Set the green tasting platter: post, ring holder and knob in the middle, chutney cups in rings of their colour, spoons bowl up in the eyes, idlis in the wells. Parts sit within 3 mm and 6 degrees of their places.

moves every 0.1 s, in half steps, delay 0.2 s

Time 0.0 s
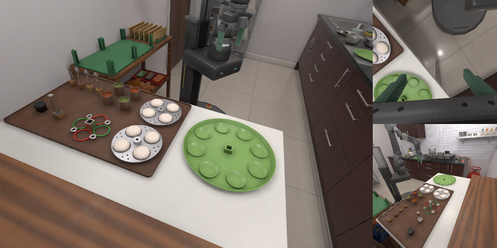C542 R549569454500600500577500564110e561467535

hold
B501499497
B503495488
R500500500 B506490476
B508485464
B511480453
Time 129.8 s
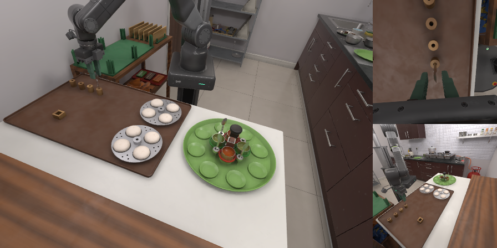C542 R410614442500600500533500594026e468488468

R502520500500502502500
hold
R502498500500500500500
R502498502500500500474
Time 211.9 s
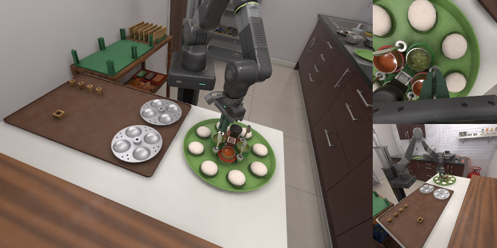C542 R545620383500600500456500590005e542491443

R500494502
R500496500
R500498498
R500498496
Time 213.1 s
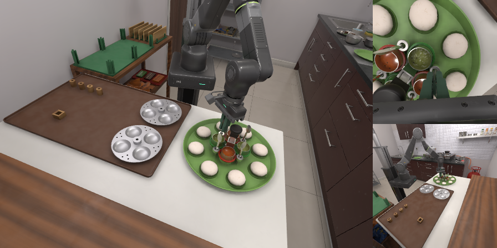C542 R545620383500600500456500590005e542491443

R500500502
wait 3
R498498502500500500517
hold
hold
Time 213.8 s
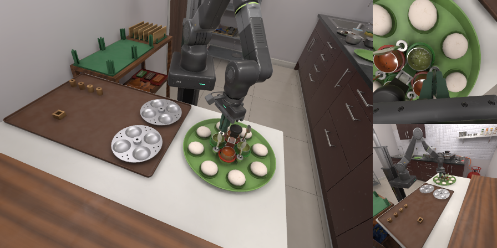C542 R545620383500600500456500590005e542491443

hold
hold
hold
R500474502
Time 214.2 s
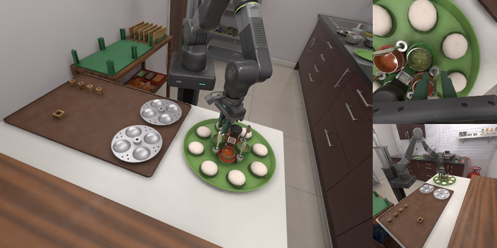C542 R545620383500600500456500590022e542491443

R500446502
R500418502
R498404502500500500540
R498396500500500500540
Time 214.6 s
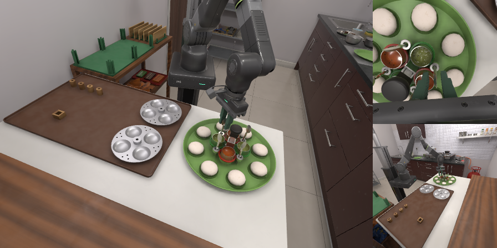C542 R545610383500600500456500590022e540486449

R500398496500500500540
R502410480500500500540
R501428460500500500540
R501454444500500500540
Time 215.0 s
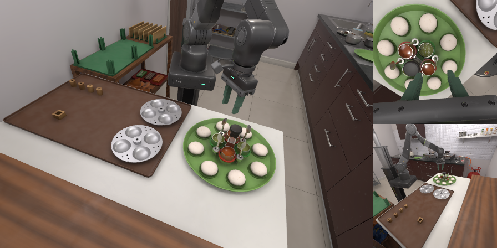C542 R546589381500600500456500590062e536480458

R501472438500500500540
R503484448500500500540
R501490466500500500531
R499494484
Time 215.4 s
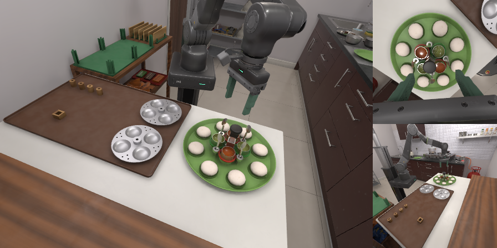C542 R546582369500600500456500590101e537484452

hold
hold
hold
hold
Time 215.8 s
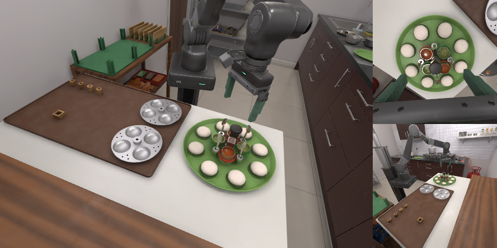C542 R546581366500600500456500590110e537485451

hold
R509518493500500500460
R520540482500500500460
R529564470500500500460
R535574465
R533574467500500500460
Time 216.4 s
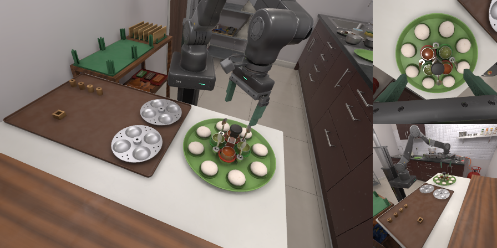C542 R549587363500600500456500590102e540489445

R529562470498500500460
R520544480498500498475
R513528487
R506512495
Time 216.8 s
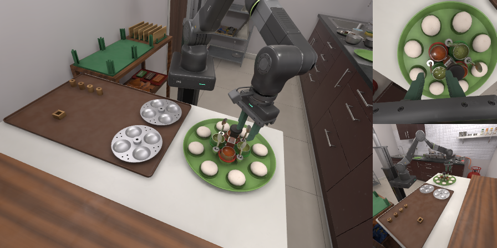C542 R556602356499600500456499590026e545499436

hold
hold
hold
R498520502503500494500
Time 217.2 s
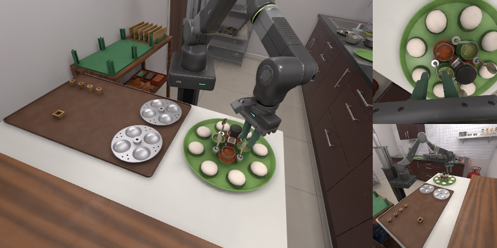C542 R558605355500600500456500590026e546500435

R498542500505500490500
R498558500
R500560502500500496500
R502548504
